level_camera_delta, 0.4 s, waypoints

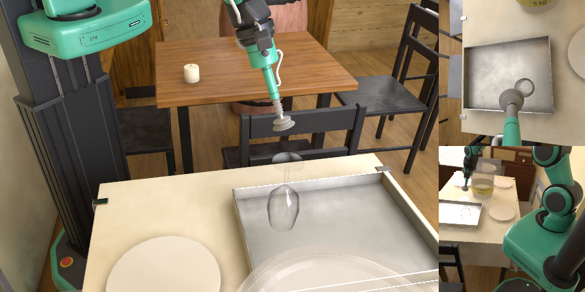R 116 407 622, 30 93 -21, -95 27 -19, 40. Camera 682, -1 59 81, 100 2 0

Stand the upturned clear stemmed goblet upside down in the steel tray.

R489472508496500494500
